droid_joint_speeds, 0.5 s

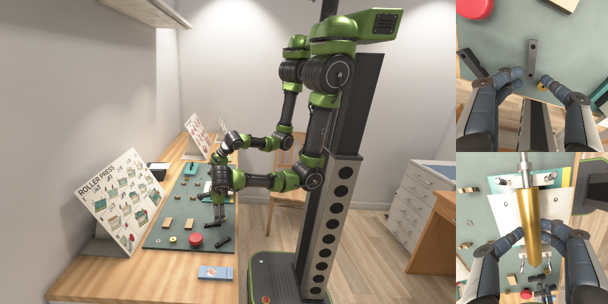R joints -36 -2 108 -24 -73 -144, 447 -8 947, 0 -2 -100, -100 0 0, 21, tips 0 -19 144, 12 19 146, -12 19 146. L joints 15 -6 105 40 -96 97, 433 242 907, 0 0 -100, 27 -96 0, 28, tips 0 23 146, 12 -22 147, -12 -22 147. Torso joints 750. Base. Camera 378 1008 1510, 2 -93 -37, -100 -4 3

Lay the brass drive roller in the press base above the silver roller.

[-0.01, -0.01, -0.06, -0.02, 0.07, 0.04, 0.95, 0.000, 0.000, 0.000, 0.000, 0.000, 0.000, 0.000, 0.000, 0.000, 0.00, 0.00, 0.00, 0.00, 0.00, 0.00, 0.78, 0.000, 0.000, 0.000, 0.000, 0.000, 0.000, 0.000, 0.000, 0.000, 0.000, 0.000, 0.000, 0.000]
